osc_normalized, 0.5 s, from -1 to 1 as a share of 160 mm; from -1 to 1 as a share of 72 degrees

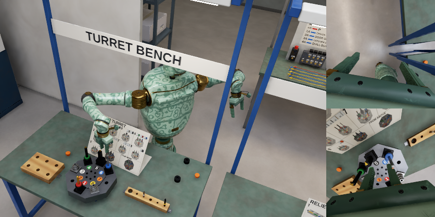R 200 -541 264, 0 -1 -100, 94 33 0, 34. L 338 368 331, 31 11 -94, 30 -95 -1, 110. Base. Camera 1318 -885 1511, -65 43 -63, 50 86 7

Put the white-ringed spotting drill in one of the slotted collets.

[0.688, 0.245, -0.103, 0.001, -0.003, -0.405, 0.38, 0.000, 0.000, 0.000, 0.000, 0.000, 0.000, -1.00, 0.000, 0.000, 0.000]
